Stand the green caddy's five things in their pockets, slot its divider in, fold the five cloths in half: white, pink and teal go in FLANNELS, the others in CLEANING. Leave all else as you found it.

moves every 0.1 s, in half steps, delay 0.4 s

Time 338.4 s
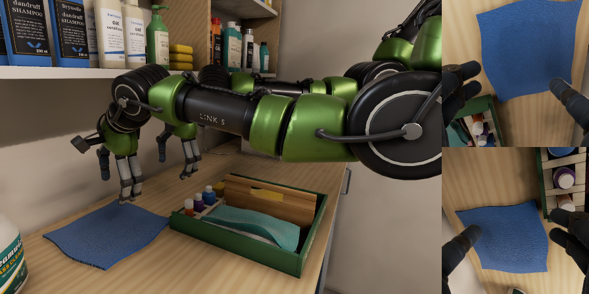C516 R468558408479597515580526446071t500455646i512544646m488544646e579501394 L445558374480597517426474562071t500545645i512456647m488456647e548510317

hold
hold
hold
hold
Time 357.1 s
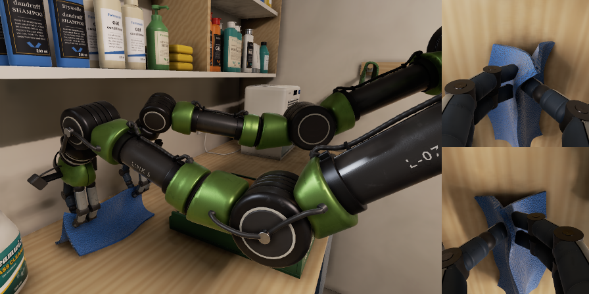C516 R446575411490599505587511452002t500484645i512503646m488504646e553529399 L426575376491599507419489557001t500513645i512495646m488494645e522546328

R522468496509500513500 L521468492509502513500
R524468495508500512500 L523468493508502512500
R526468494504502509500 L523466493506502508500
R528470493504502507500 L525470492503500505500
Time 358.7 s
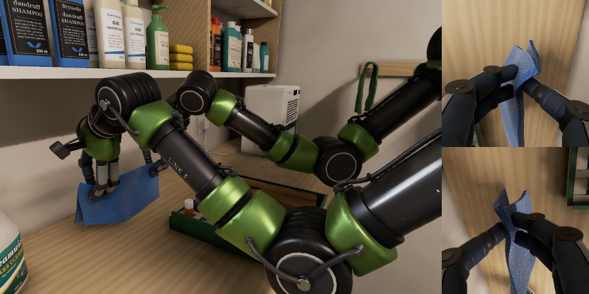C516 R461557406475596515581529449002t500484646i512502646m488504646e567547394 L439557372477596517423471557001t500513645i512495646m488494645e532556323

R517486498 L512486501498502496500
R512490501499504498500 L507490501499502498500
hold
hold
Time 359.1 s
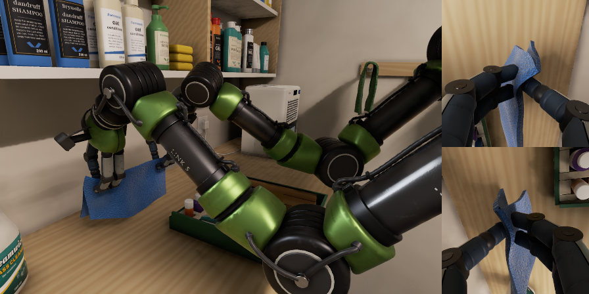C516 R465553405477596515580527446002t500484646i512502646m488504646e567547393 L442553372479596516424473559001t500513645i512495646m488494645e531555324

hold
hold
hold
hold
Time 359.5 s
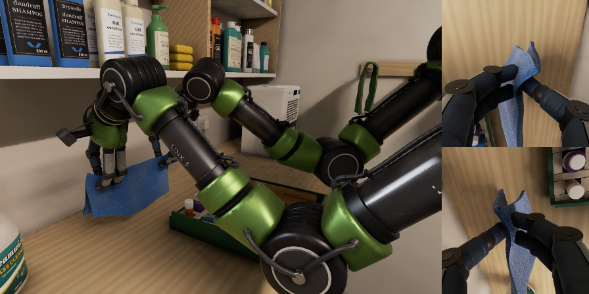C516 R466552405478597515579526444002t500484646i512502646m488504646e567547393 L442552372480597516424474559001t500513645i512495646m488494645e531555324

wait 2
R503500501
Re501494502 Le502494499
Re504490503 L504500500e505490497
Re505486502 Le507486496
Re508484503 Le509484496
Re508482503 Le509480496
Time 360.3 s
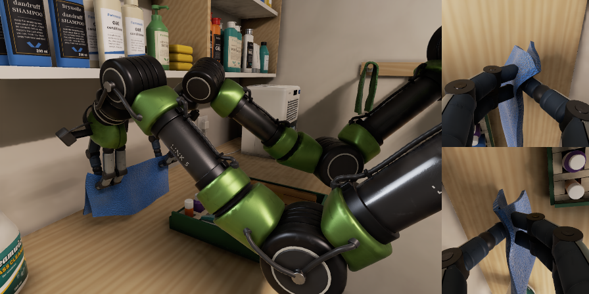C516 R466552405479597515579526444002t500484646i512502646m488504646e567546393 L442552372480597516424474559001t500513645i512495646m488494645e531555324

Re510478502 Le511478495
Re511476504 Le513474494
Re513472503 Le514472493
Re513470503 Le514468493
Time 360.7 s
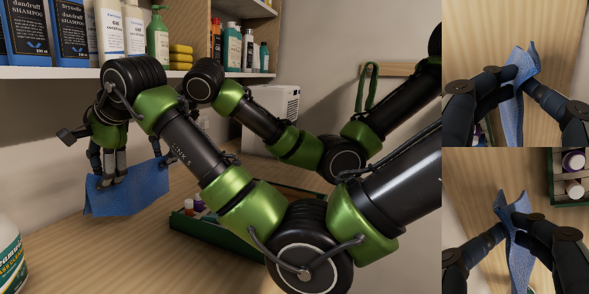C516 R466552405479597515579526444002t500484646i512502646m488504646e568544393 L443553372480597516424474559001t500513645i512495646m488494645e532552323

Re514466502 L503500501e516466492
Re514464502 Le516462492
Re514462502 Le516460492
Re514460502 Le516460492
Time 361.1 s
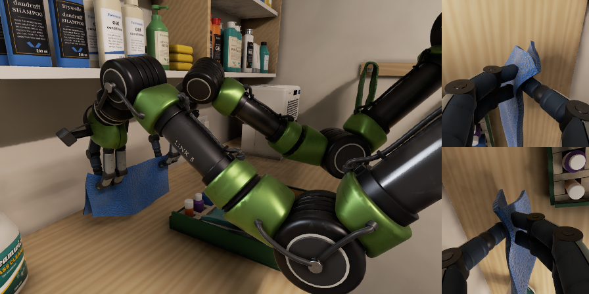C516 R466552405479597515579526444002t500484646i512502646m488504646e570540393 L443553372480597516424474560001t500513645i512495646m488494645e535548322

R504500500e513460503 Le516458492
Re513458503 Le514458493
Re513456503 Le514456493
Re511454504 Le514454493
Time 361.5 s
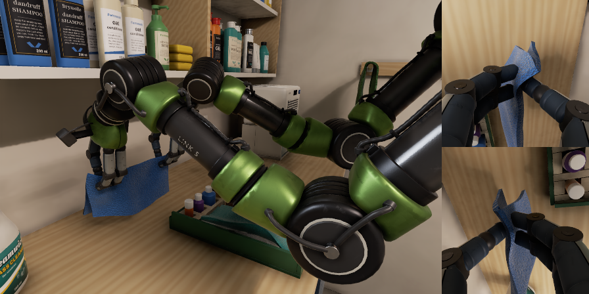C516 R466552405479597515579526444002t500484646i512502646m488504646e573534393 L442553372480597516424474559001t500513645i512495646m488494645e538542321

Re510452502 Le513454494
Re508452503 Le513454494
Re508452503 Le511454495
Re505452502 Le509452496
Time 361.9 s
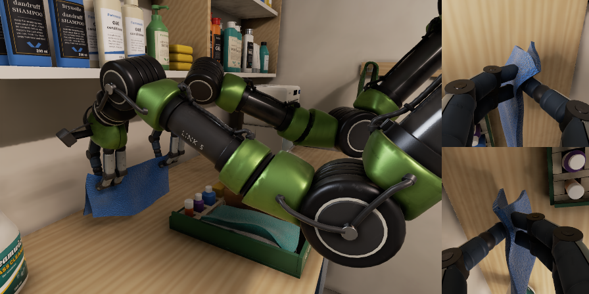C516 R466553405479597515579526444002t500484646i512502646m488504646e575527393 L442553372480597516424474560001t500513645i512495646m488494645e541535319

Re505452502 Le509452496
Re505450502 Le507452496
Re504450503 Le507450496
Re501448502 Le505450497
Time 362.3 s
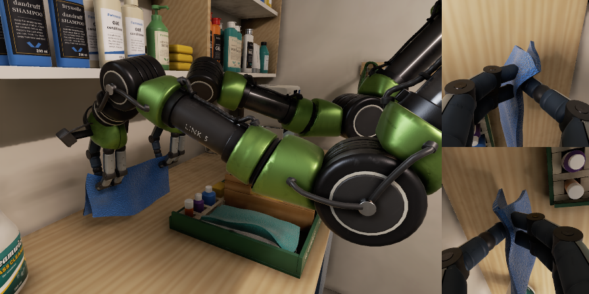C516 R466553405479597515579526444002t500484646i512502646m488504646e577519393 L442553372480597516424474560001t500513645i512495646m488494645e543527318

Re501448502 Le505450497
R503496501e499448503 Le504450498
Re498448501 Le502450499
Re496452502 Le502454499
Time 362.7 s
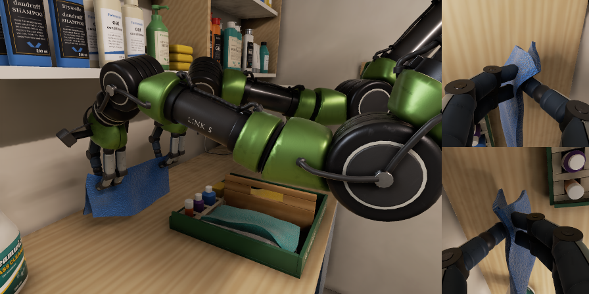C516 R466553405479597515579526444002t500484646i512502646m488504646e578511393 L442553372480597516424474559001t500513645i512495646m488494645e545519318

Re496458502 L502496499e500460500
Re496466502 Le498468501
Re496472502 Le498474501
Re496476502 L503496501e498478501
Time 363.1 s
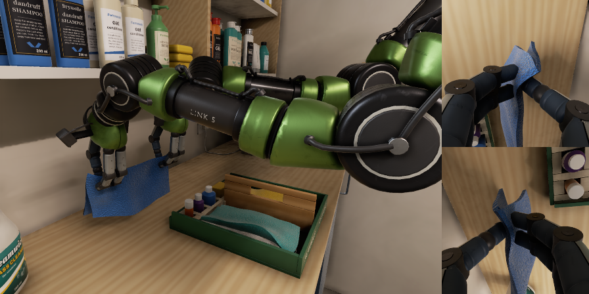C516 R466552405479597515579526444002t500484646i512502646m488504646e579503393 L442553372480597516424474559001t500513645i512495646m488494645e546511317

Le496482502
hold
hold
R503496501
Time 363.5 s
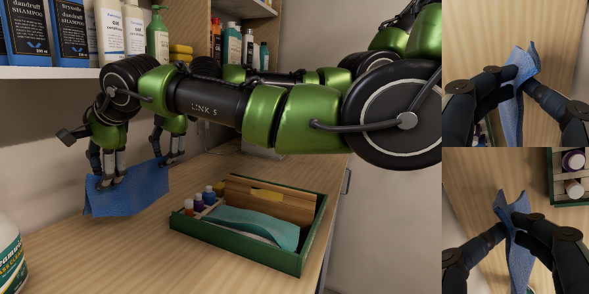C516 R466553405479597515579526444002t500484646i512502646m488504646e578498393 L442553372480597516424474559001t500513645i512495646m488494645e546507317

hold
hold
hold
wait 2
R516490501499502498500 L513488500499500498500
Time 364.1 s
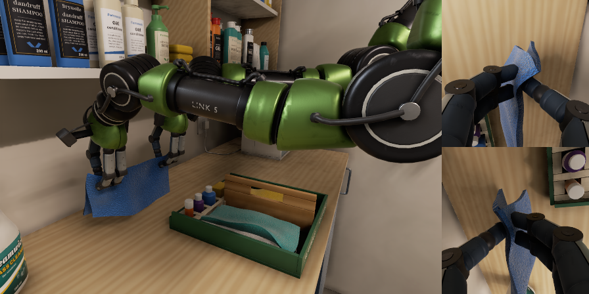C516 R466552405479597515579526444002t500484646i512502646m488504646e578497393 L442553372480597516424474559001t500513645i512495646m488494645e546506317

R530482498498506496500 L523480502498502496500
R547472496497510495500 L536470504496506496500
R563466496495514494500 L547466508495508494500
R573462495494518492500 L555462511494512492500
R582464495493520490500 L560462513493514490500
R585466496493522490500 L564464515492518493500
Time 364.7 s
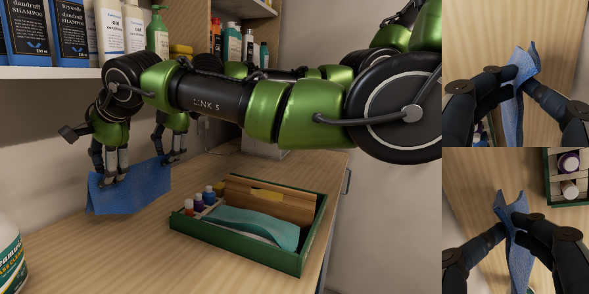C516 R470550405481597514577524441001t500484645i512502646m488504646e581498393 L446550373482597515425476561001t500513645i512495646m488494645e548506317

R585468496492522493500 L566468516492520493500
R588472496492522493500 L567472518492522493500
R590474497491522496500 L568474520494522492500
R591476499491522496500 L569476521495522494500
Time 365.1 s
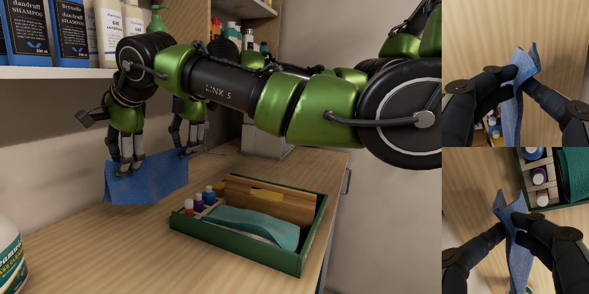C516 R484544404487598512571518432001t500485645i512502646m488504646e588503393 L456544375487598512429482568001t500513645i512495646m488494645e551507317

R589478500492522497500 L572478522495522494500
R590480502492524497500 L572480527493524495500
R590482502490524498500 L572480531493526495500
R589486504491526500500 L567484536493528495500
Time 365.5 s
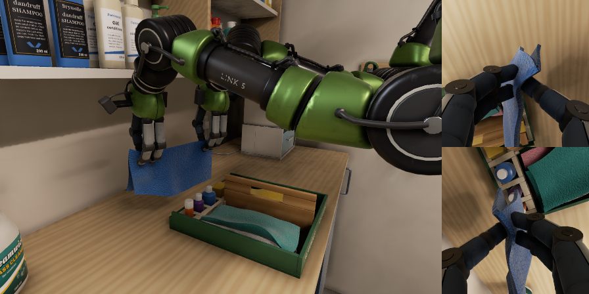C516 R497540403490599509563513424001t500485645i512502646m488504646e597508394 L466540377492599510437487576001t500513645i512495646m488494645e554509317

R588490505489528501500 L565488541494528496500
R582492508492530502500 L563492545493530499500
R578494508492530502500 L561494546494530501500
R574496510493530504500 L556494546492530502500
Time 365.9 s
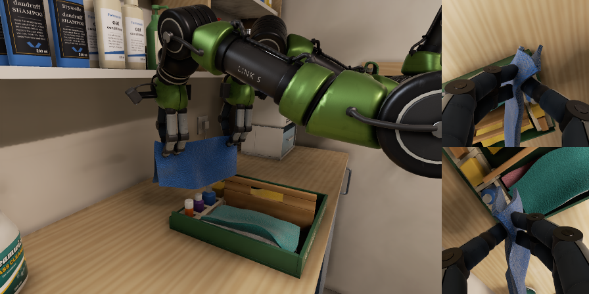C516 R512537403491600505552508415001t500485645i512502646m488504647e607511394 L477537382496600507448492585001t500512645i512495646m488494645e558510318

R569498508491530504500 L555494547493530504500
R565498510492530506500 L551494548494530505500
R561498510494530505500 L550496551495530507500
R557498512495530507500 L547496553495530507500
